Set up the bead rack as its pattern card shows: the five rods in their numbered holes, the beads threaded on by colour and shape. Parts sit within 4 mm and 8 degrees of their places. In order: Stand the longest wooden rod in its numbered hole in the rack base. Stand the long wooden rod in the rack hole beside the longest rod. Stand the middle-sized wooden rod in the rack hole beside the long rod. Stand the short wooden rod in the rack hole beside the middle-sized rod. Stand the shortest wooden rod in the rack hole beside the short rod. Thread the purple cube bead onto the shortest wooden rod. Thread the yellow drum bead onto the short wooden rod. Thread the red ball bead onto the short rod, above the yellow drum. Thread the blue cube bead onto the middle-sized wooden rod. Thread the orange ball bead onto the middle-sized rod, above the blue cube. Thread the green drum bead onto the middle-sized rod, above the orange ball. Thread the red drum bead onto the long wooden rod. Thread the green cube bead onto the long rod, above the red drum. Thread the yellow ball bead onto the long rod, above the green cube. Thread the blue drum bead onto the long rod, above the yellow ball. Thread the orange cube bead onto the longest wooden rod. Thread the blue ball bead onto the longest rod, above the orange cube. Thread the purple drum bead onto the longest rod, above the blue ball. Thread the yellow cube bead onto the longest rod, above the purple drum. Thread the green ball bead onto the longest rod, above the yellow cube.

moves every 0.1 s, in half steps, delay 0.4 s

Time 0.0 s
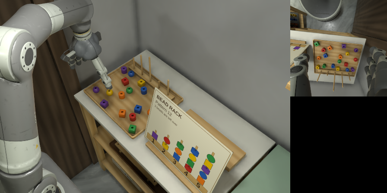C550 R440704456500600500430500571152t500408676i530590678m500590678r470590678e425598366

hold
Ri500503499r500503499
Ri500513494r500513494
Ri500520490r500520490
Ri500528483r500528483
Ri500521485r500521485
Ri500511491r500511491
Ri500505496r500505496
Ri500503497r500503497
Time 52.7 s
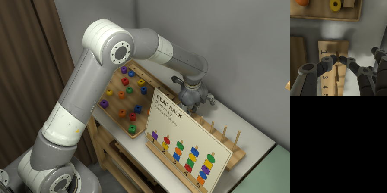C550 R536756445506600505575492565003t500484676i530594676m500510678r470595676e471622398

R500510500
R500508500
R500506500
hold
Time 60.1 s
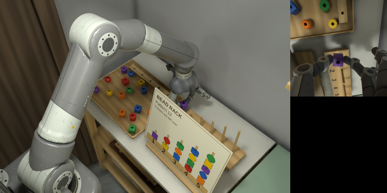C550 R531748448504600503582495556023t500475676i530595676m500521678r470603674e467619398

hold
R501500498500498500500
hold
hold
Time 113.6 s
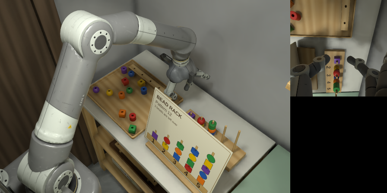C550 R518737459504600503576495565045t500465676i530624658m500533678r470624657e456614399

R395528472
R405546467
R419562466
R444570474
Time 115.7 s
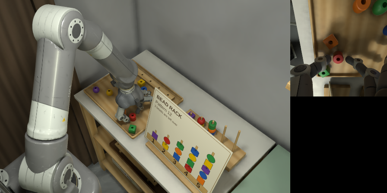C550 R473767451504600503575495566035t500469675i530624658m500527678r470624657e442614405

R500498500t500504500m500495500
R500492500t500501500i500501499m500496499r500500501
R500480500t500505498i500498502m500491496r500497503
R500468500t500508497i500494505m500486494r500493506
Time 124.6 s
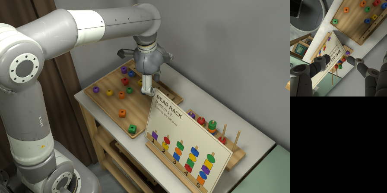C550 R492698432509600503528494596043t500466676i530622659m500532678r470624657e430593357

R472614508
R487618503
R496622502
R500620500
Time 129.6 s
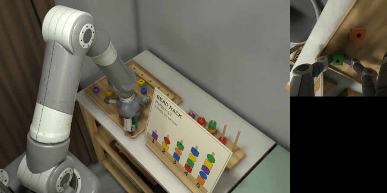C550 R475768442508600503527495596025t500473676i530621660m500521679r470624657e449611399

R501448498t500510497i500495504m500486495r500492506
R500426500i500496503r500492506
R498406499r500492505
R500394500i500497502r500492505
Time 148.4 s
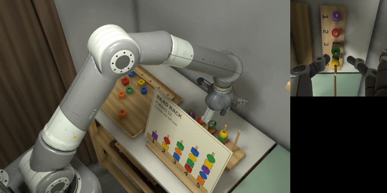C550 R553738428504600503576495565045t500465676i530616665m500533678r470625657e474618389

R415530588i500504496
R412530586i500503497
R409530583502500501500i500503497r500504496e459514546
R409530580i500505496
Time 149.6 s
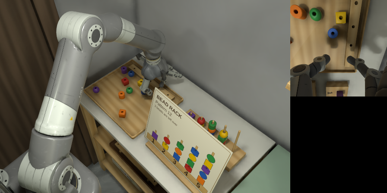C550 R495758483504600503575495566045t500465676i530624657m500533678r470622659e448627417

R488504508
hold
R498500499
hold
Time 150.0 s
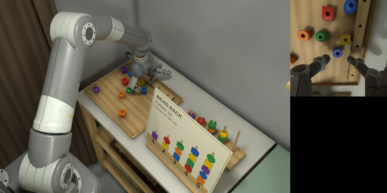C550 R486761488504600504575495566045t500465676i530624657m500533678r470622659e444629420

hold
R502516501t500504500m500495500r500503498
R503530500t500505500m500494500
R501530498m500494500
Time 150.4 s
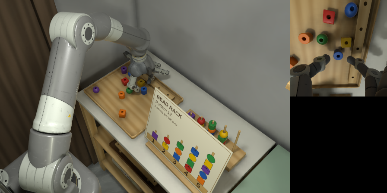C550 R485761489504600504575495566045t500465676i530624657m500533678r470622659e444629420

R500520500t500505500m500494500
R500512500t500505500m500494500
R500508500t500505500m500494499
Rt500505500m500494499
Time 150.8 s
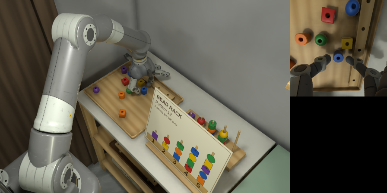C550 R485766489504600504575495566036t500469676i530624657m500528678r470624657e445632422

Rt500499500m500499500
R500496500t500503499i500499501m500494498r500498502
R500492500t500506498i500493505m500488496r500493506
R500482500t500510497i500493506m500485495r500493506
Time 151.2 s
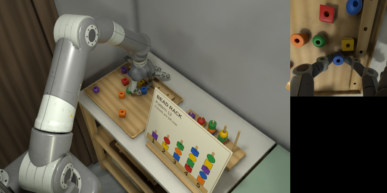C550 R485768489504600504575495566026t500473676i530624657m500523678r470625657e445633423

R504472495i500492506r500492506
R522468477t500510497i500492506r500492506
R544470456i500492506r500492506
R563470441i500492505m500486495r500492505
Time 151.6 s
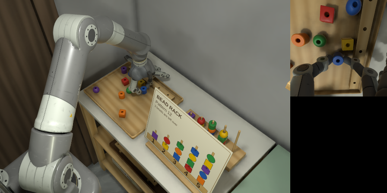C550 R485766489504600504575495566024t500473676i530619661m500520678r470619661e445632422

R571466431i500492505r500492505
R575462427i500492505r500492505
R577460424i500492505r500492505
R580460423i500492504r500492504
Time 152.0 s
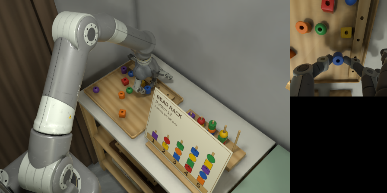C550 R494759480504600504575494566023t500474676i530610668m500521678r470610668e449626416

R581462422
R583460420
R581460419i500497501r500497501
R580460421
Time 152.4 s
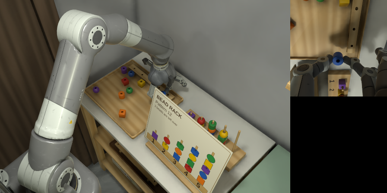C550 R511750464504600504575494566023t500474676i530600674m500521678r470600674e456619405

R580462424
R580460424
R580460421
R581460419
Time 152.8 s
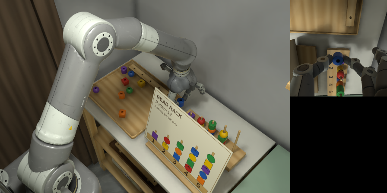C550 R529742446504600504575495566023t500474676i530595676m500521678r470595676e462615395

R581460422
R581464422
R577468424e531510482
R560480441e526510488
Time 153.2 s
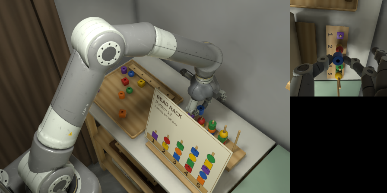C550 R547733429504600504575495566023t500474676i530595676m500521678r470595676e469614387

R538490464
R521500481
R511504491
R504504495
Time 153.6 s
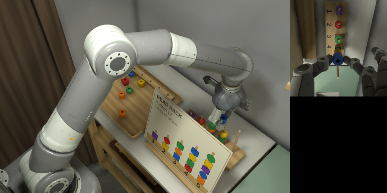C550 R563726413503600504575495566023t500474676i530595676m500521678r470595676e476615382

R501504498
hold
R500502500
hold
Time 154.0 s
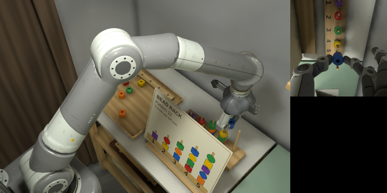C550 R566726410503600504575495566023t500474676i530595676m500521678r470595676e478616381

hold
R491504511
R485508521
R486510520
R492512509
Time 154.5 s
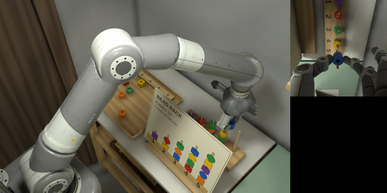C550 R566727410504600504575495566023t500474676i530595676m500521678r470595676e478617381

R496512502
R499510502
R499512502
R500516500
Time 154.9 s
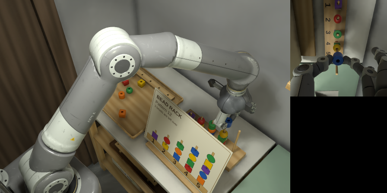C550 R564729413504600504575495566023t500474676i530595676m500521678r470595676e477617382

R501524498
R501532498
R498536499
R498530499
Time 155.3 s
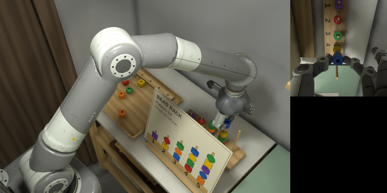C550 R563732413504600504575495566023t500474676i530595676m500521678r470595676e478617383

R498518499
R500510500
Rt500510497m500487496
hold
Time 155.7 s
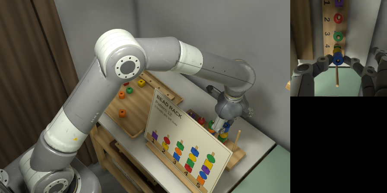C550 R563738413504600504575495566023t500474676i530595676m500521678r470595676e480620384

hold
R500500500t500505499m500493498
Rt500499500m500499500
Rt500498500m500501500
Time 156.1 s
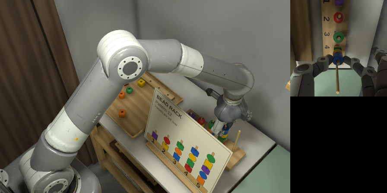C550 R563740413504600504575495566023t500474676i530595676m500521678r470595676e480620384

Rt500497500m500502500
R500496500t500496500m500503500
R500490500t500492500i500508496m500510499r500508496
R500478500t500494500i500516491r500517491
R499472502i500517491r500517490
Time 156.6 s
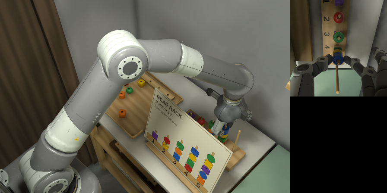C550 R563740413504600504575495566028t500472676i530595676m500523678r470595676e480620384

R496472507i500516490r500516489
R493476518i500513490r500514490
R488484537i500511491
R479494556r500506495
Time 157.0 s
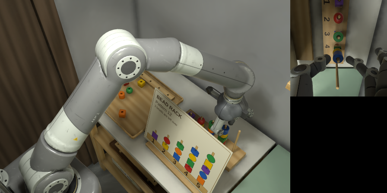C550 R563736413504600504575495566043t500466676i530609669m500532678r470609669e479619383

R467508582r500502498
R455518603r500502498
R444526610r500504496
R437528603
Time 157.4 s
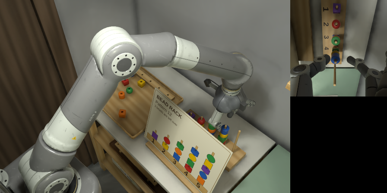C550 R560733421504600504575495566044t500465676i530623658m500533678r470623658e476618386

R428528599
R420526592500498500500r500504496
R409528580500490500500
R401528568501482498500
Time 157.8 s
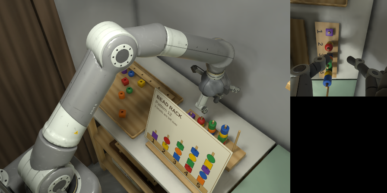C550 R549738444504600503575495566044t500465676i530624657m500533678r470622659e472622396

R392526553501474498500
R386526540500468500500
R384528523500466500500
R380528509502466501500
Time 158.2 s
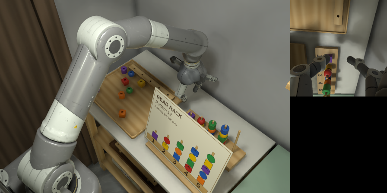C550 R529744462504600503571495571044t500465676i530624657m500533678r470622660e464622404

R377528494502468501500
R381526483500470500500
R383526472499472502500
R386526464499474502500
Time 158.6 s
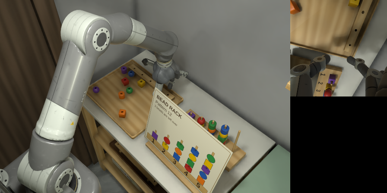C550 R503751468503600505550494586044t500465676i530624657m500533678r470622660e455618405

R402524465499478502500
R420520467499484502500
R442516475500488500500
R461510481500492500500
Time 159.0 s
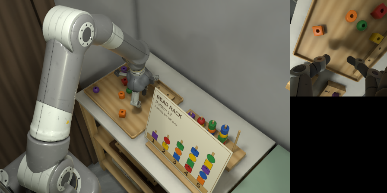C550 R477757462502600505530494595044t500465676i530624657m500533678r470622660e446612402

R476504488499496502500
R487502494499498502500
hold
hold
